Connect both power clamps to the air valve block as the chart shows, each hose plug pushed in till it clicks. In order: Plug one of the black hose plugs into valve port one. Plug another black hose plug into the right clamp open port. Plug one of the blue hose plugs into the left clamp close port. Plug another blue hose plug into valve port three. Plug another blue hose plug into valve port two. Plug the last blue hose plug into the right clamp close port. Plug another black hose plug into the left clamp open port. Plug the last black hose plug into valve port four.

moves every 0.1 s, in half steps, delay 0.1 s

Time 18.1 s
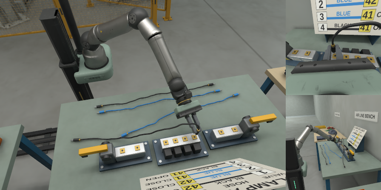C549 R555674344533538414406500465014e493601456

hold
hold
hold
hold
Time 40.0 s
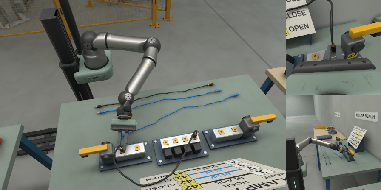C549 R472683329493536407400500507014e510646466

R501502497
hold
R500500500
hold
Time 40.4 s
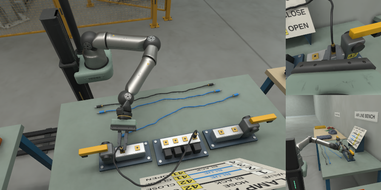C549 R472683329493538408400500507014e510644466

hold
R500500500500498500517
hold
hold
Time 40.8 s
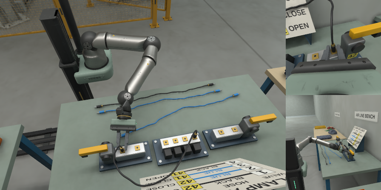C549 R472683329494538408400500506031e510644466

hold
R501496510
R502484531
R502468552503496503500
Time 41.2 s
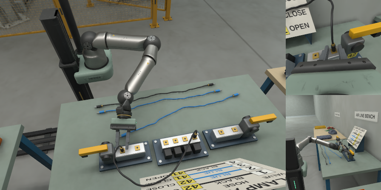C549 R473682331494538408400500506031e510644466

R503454566509486508500
R504452564515476512500
R504462549521468518500
R503470535525462523500
